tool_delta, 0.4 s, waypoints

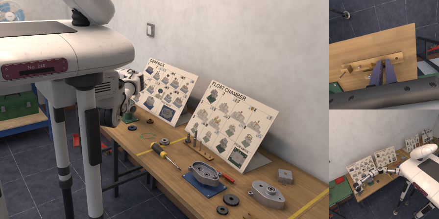R -345 727 1554, 1 100 0, -60 1 80, 8. Base. Camera 753, 2 43 90, 100 -6 0

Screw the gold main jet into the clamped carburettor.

R499496473500500499497 B500500500
